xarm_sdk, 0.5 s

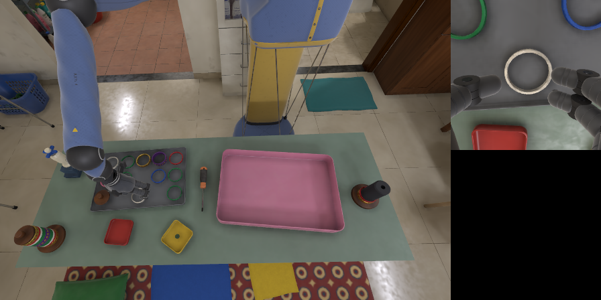R 730 -722 45, 0 2 -100, 7 100 2, 55, tips 0 -40 165, 15 38 166, -15 38 166. Base. Camera 997 -295 914, -48 -3 -88, 1 100 -4
arm.set_servo_cartesian([729.8, -722.2, 45.5, 179.0, 0.2, 175.7])
arm.set_gripper_position(310)
arm.move_thumb(0.0, -39.8, 164.7)
arm.move_index(15.2, 38.1, 166.4)
arm.move_middle(-15.2, 38.3, 166.0)
base.move(0.0, 0.0, 0.0)

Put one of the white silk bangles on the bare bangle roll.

arm.set_servo_cartesian([730.7, -720.3, 46.3, 179.0, 0.2, 175.7])
arm.set_gripper_position(311)
arm.move_thumb(0.0, -39.9, 164.6)
arm.move_index(15.2, 38.2, 166.3)
arm.move_middle(-15.2, 38.5, 166.6)
base.move(0.0, 0.2, 0.0)
